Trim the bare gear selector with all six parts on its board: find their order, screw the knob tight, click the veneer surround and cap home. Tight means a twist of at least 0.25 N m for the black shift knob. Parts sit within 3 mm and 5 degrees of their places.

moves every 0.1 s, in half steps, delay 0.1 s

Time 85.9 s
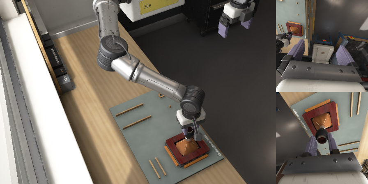C548 R537730404501600500405501470033e467659441 L581664469500600500590500545094e633631531

R480424533500500500540
R466434560501500502540
R455444576501500502540
R457454573502500499540
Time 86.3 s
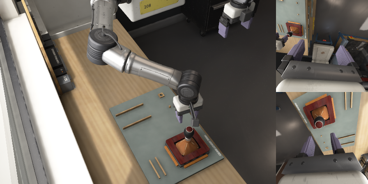C548 R531714413500600499405500470058e454649441 L581664469500600500590500545094e633631531

R465464558502500499532
R476476538
R489488520
R497498505
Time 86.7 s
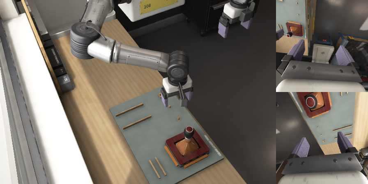C548 R524707424501600499405500470093e446646442 L581664469500600500590500545094e633631531

hold
hold
hold
hold
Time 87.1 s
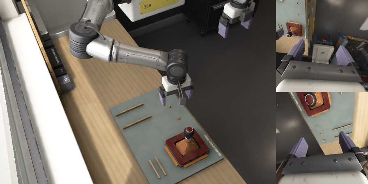C548 R524707424500600500405500470094e446646442 L581664469500600500590500545094e633631531

hold
hold
hold
hold
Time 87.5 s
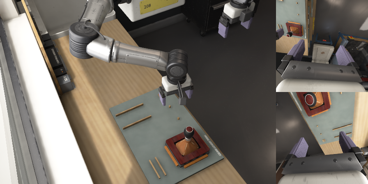C548 R524707424500600500405500470094e446646442 L581664469500600500590500545094e633631531

hold
hold
hold
hold
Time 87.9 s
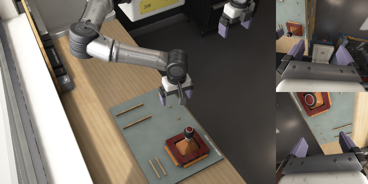C548 R524708424500600500405500470094e446646442 L581664469500600500590500545094e633631531

done
